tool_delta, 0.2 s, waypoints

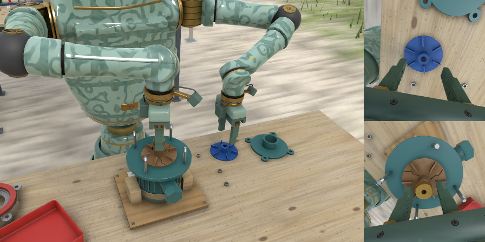R -38 525 650, -1 100 0, 6 0 -100, 42. L 169 643 834, 1 100 -1, 38 -1 -93, 64. Base. Camera 720, 2 58 81, 100 -4 0

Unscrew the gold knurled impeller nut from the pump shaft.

R500500500500500556500 L500500500 B500500500
